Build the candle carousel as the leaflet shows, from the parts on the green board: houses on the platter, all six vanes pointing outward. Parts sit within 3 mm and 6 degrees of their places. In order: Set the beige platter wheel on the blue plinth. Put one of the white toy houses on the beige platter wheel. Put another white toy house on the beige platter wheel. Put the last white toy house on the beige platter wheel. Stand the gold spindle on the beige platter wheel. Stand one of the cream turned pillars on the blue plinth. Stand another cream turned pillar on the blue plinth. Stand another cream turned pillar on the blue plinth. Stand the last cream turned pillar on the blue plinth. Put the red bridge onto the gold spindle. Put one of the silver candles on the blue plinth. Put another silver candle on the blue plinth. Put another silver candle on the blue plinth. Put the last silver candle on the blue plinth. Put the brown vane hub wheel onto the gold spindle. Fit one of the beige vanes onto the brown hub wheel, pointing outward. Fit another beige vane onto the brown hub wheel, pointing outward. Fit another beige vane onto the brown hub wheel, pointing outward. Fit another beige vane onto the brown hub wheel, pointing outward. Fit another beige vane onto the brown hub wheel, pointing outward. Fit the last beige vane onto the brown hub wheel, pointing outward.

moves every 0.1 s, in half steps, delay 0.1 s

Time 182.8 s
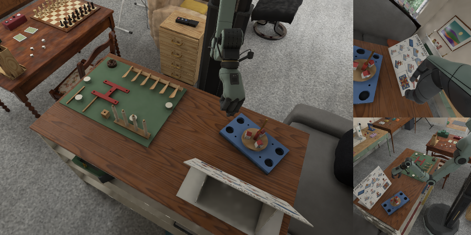C555 R556677383486598490520493402015t519532649i520580650m508552590r487549579e560681480

R394510511502500496500
R396514513504500496500
R396516513
R396518511502500498500
R396518511502500496500
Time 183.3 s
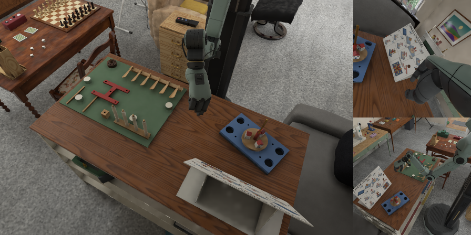C555 R524681387490599493520495402015t519532649i520580650m508552590r487549579e546679481

R396520511504502496500
R396522513504502496500
R398520513502500496500
R398522511502500496500
R396524511502500496500
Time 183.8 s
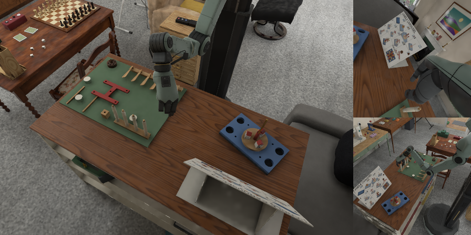C555 R495686390494600496520497402015t519532649i520580650m508552590r487549579e531673481

R396524511504500496500
R400524511504500496500
R408524511502500496500
R418524509502500498500
R438522507
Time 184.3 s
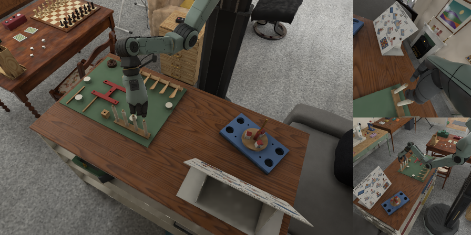C555 R468693393500600500520500402015t519532649i520580650m508552590r487549579e515663479

R462520504500502500500
R484514502
R496506500
hold
hold
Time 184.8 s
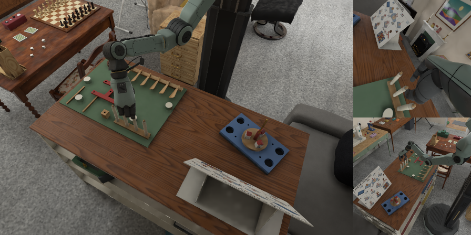C555 R458698394501600500520500402015t519532649i520580650m508552590r487549579e509658479

R500510500
R500520498
R500530498
R500536498
R500536500
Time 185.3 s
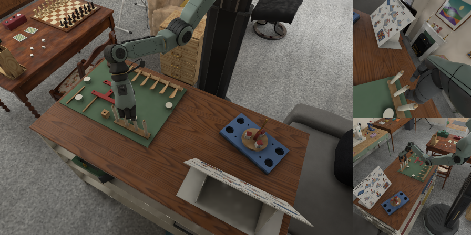C555 R458702394500600500520500402015t519532649i520580650m508552590r487549579e510658479

R500532500
R500524502
R500514502
hold
hold
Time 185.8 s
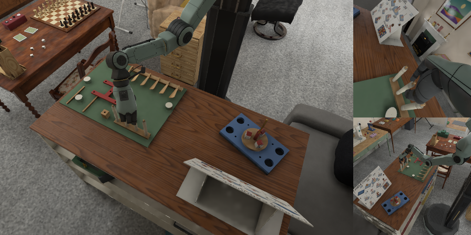C555 R458709394500600500520500402015t519532649i520580650m508552590r487549579e510659480

Rt500503500i500497500
Rt500506500i501494500
Ri501494500
Rt500505500i501494500
Rt500504500i500494500
Rt500504500i500494500
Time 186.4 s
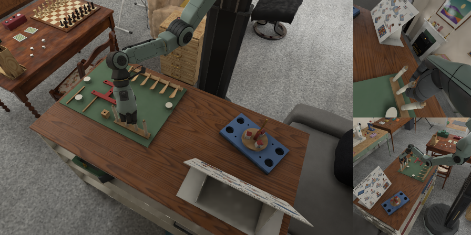C555 R458709394500600500520500402006t519538649i521574650m508552590r487549579e510659480

Rt500504500i501494500
Rt501503499i501496498m500500499
Rt501507498i501493497m500500497r500500497
Rt501508497i501493497m500499496
Rt500508498i501492498m500500496r500500496
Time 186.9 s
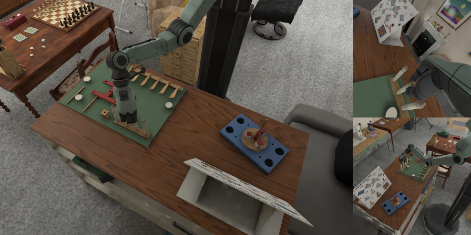C555 R458709394500600500520500402003t520539649i522570650m508552589r487549579e510659480

Rm500500496r500500497
Rm500500496r500500497
Rt501508498m500500496r500500497
Rm500500496r500501497
R500498500
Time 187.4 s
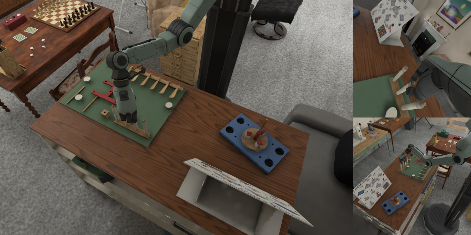C555 R458709394500600500520500402002t519540649i521570650m508552582r487549573e510659480

R500484500m500500496r500501497
R504468500
R518458502m500501497r500501497
R538456502
R562454497
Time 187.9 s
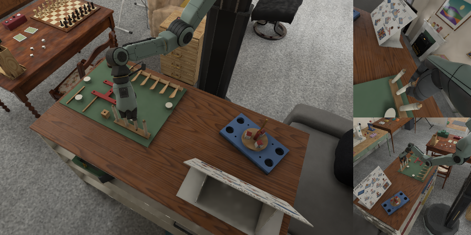C555 R459704394500600500520500402002t519540649i521570650m509552577r487550569e511660480

R582454491
R592458483
R596464475
R596472469
R596478467
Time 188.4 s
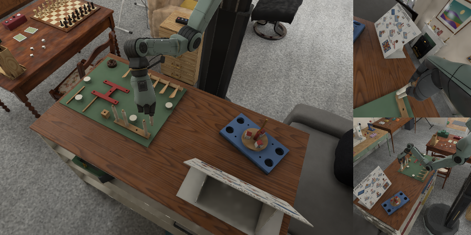C555 R481692391499600500519500402003t519540649i521570650m509553576r487551568e522668479

R596482465
R598486463
R598490463
R598492461
R596496463
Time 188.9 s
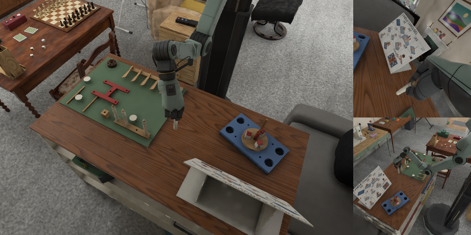C555 R508687381500600500519500402003t519540649i521570650m509553576r487551568e535671475

R596500465
R598502465
R598504465
R600506467
R600508469
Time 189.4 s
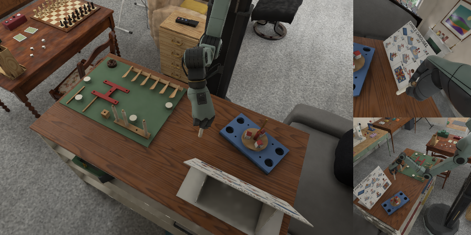C555 R535687371500600500520500402003t519540649i521570650m509553576r487551568e548672471

R598510471
R598510473
R600512475
R600516475
R600518477
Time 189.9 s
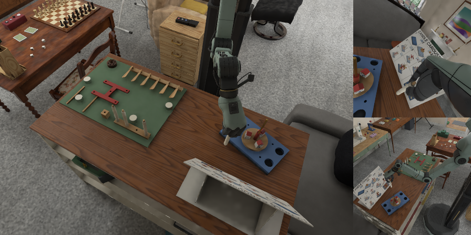C555 R562690364500600500520500402003t519540649i521570650m509553576r487551568e561672468

R600518479
R598520483
R592522485
R580522489
R568520493
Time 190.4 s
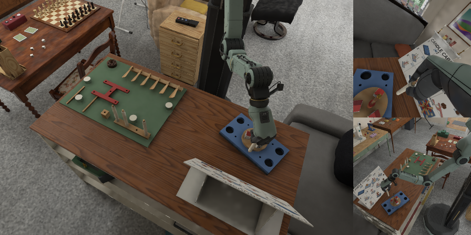C555 R590696358500600501520501402003t519540649i521570650m509553576r487551568e573671466

R550522494
R530524496
R514522500
R504518502
R500510500
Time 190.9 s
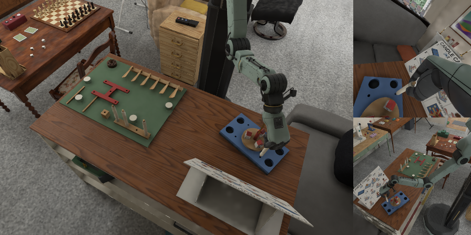C555 R602702357500600500520500402003t519540649i521570650m509553576r487551568e578671467

hold
hold
hold
R500502500
R500504500498500498500
hold
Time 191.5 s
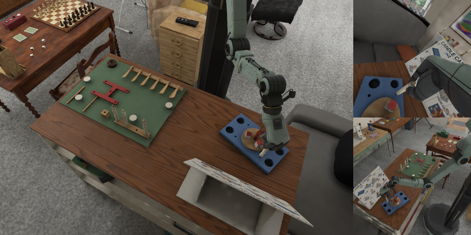C555 R602704357500600500520500402003t519540649i521570650m509553576r487551568e578671467

hold
R498500500
hold
Rt502508498m500501499r499501499
hold
hold
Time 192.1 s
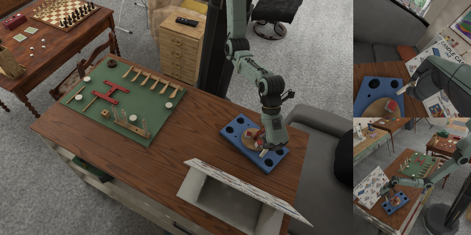C555 R602704357501600499520499402003t519540649i521570650m509553576r487551568e578672468

R500500500
R500502500
R500506500
R500510500
R500512500
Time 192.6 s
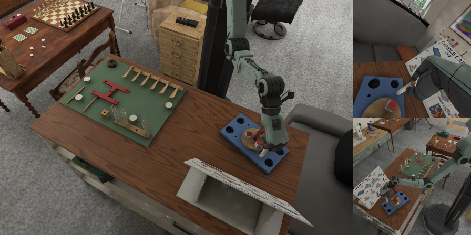C555 R602705357501600499520499402003t520540649i521570650m509554575r486552567e578672468

R500512500
R500510502
R500510500
hold
hold
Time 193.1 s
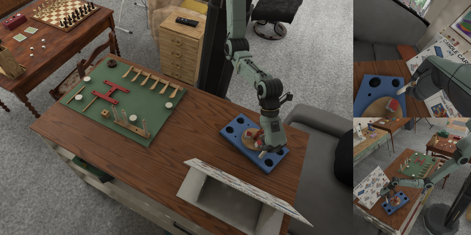C555 R602708357501600499520499402003t520540649i521570650m509554575r486552567e578673468

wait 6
Rt501504499i501496499
Rt500501500i500499500
Rt500499500i500501500
hold
Rt500499500i500501500
Rt500499500i500501500
Rt500495500i499505500
Rt500494500i499507500m500499506r500498505
Rt500496500m500499505r501496508
Rt500499500m499499509r501498509
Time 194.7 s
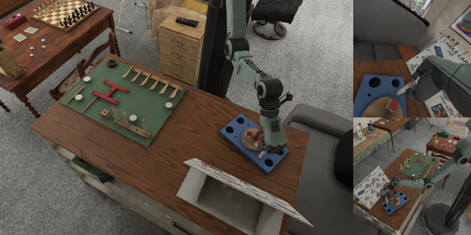C555 R602708357501600499520499402013t520533649i521577651m509553578r486551570e578673468

Rt500501500m499500505r500499507
Rm500501505r500500505
Ri500499499m500500503
Rm500500503
Rm500500502
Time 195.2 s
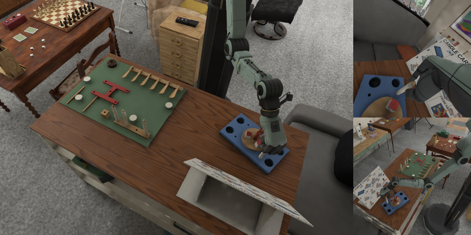C555 R602708357501600499520499402013t520534649i521578650m508553587r487549579e578673468

Rm500500502
Rm500500502
R500492502
R500476502
R500460500
R500450500
R490450502t500498500i500503500
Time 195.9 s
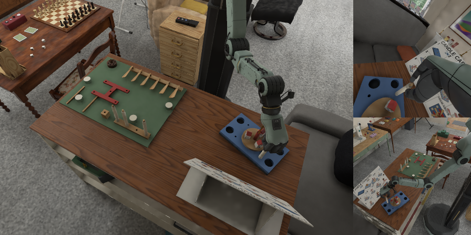C555 R602704357501600499520499402013t520534649i521578650m508553589r487549579e578672468

R466460506
R438466511
R416470517i499501500
R402470519502500500500
R396474521
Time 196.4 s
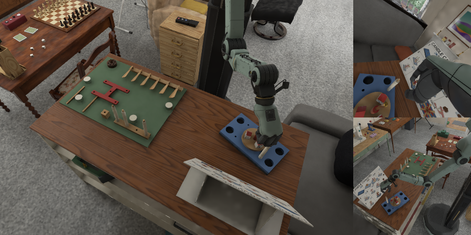C555 R590692359501600499520498402016t520532649i521581650m508553589r487549579e573672467

R396476523
R396480525
R396480525502500502500
R394482527
R394486527
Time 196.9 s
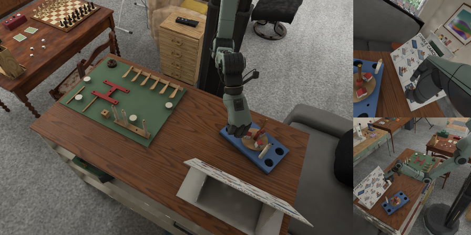C555 R564686365501600499520499402016t520532649i520581650m508553589r487549579e560672468

R394488527
R396490527
R396494529
R394500529
R394502529
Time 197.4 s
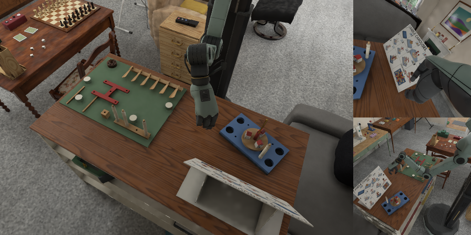C555 R532683373500600500520500402016t520532649i520581650m508553589r487549579e546671470

R394504529
R396508529
R396514527
R396518527
R396522525500500502500
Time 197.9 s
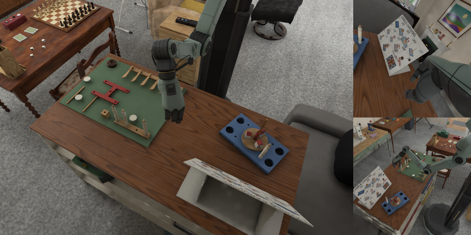C555 R505684380501600500520500402016t520532649i520581650m508553589r487549579e532668473

R400528523
R406532521
R418534517
R438532511
R464528506
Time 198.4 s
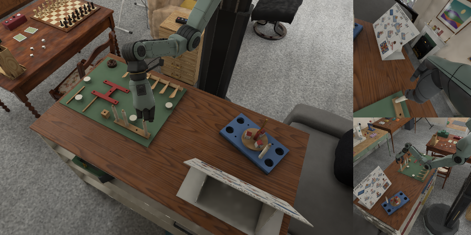C555 R476693387500600500520500402016t520532649i520581650m508553589r487549579e519663476

R484520502
hold
R500502500
hold
hold
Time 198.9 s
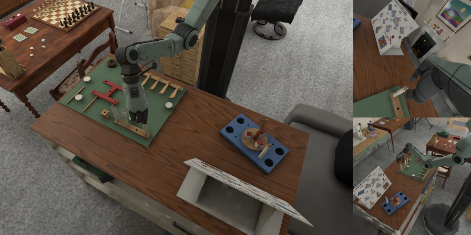C555 R471697387500600500520500402016t520532649i520581650m508553589r487549579e516662477

R500510500
R500520498
R500530498
R500536500
R500538500
